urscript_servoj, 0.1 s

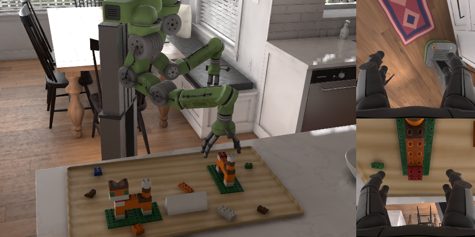R joints 23 -25 88 47 125 145 -106, 442 -339 105, -1 5 -100, -90 -44 -1, 126, tips 18 -72 147, 18 72 147, -18 72 147, -18 -73 147. L joints 40 -38 71 82 65 -153 114, 316 397 72, 0 0 -100, 0 -100 0, 126, tips 18 74 147, 18 -74 147, -18 -74 147, -18 74 147. Torso joints 812. Base. Camera 530 -1779 982, -17 87 -46, 98 20 3
servoj([0.4033, -0.4339, 1.5371, 0.8137, 2.1796, 2.5329, -1.8547]) # right
rq_move(0) # right
set_thumb([0.018, -0.072, 0.147]) # right
set_index([0.018, 0.072, 0.147]) # right
set_middle([-0.018, 0.072, 0.147]) # right
set_ring([-0.018, -0.073, 0.147]) # right
servoj([0.7034, -0.6714, 1.2381, 1.4365, 1.1262, -2.6739, 1.9934]) # left
rq_move(0) # left
set_thumb([0.018, 0.074, 0.147]) # left
set_index([0.018, -0.074, 0.147]) # left
set_middle([-0.018, -0.074, 0.147]) # left
set_ring([-0.018, 0.074, 0.147]) # left
set_torso([0.812])
set_base([0.000, 0.000, 0.0000])

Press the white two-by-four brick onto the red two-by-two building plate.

servoj([0.4145, -0.4057, 1.5666, 0.7814, 2.1298, 2.5943, -1.9230]) # right
rq_move(38) # right
set_thumb([0.018, -0.060, 0.147]) # right
set_index([0.018, 0.061, 0.147]) # right
set_middle([-0.018, 0.060, 0.147]) # right
set_ring([-0.018, -0.062, 0.147]) # right
